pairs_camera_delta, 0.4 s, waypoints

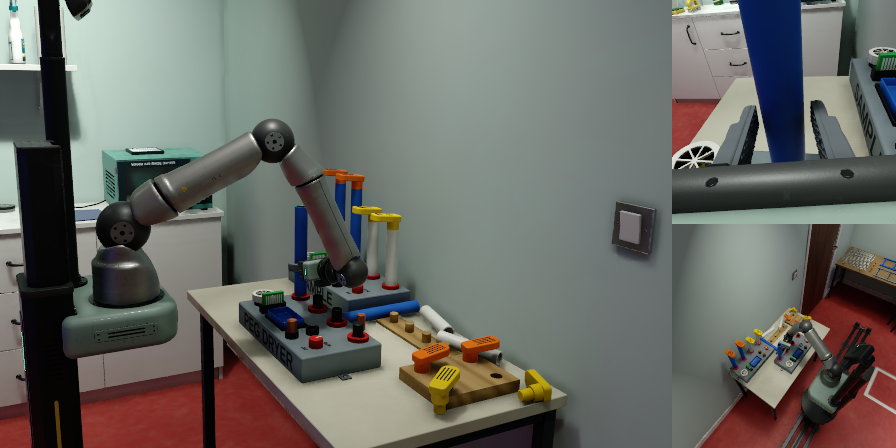R -92 110 1822, -59 -2 81, 81 -11 58, 45. Base. Camera 662, 2 -98 -22

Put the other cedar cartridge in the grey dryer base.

position x=+30 y=+1 z=-41 rotation rx=-0.1 ry=+0.0 rz=+0.0 | base forward=+0 left=-2 turn_left=+0.0
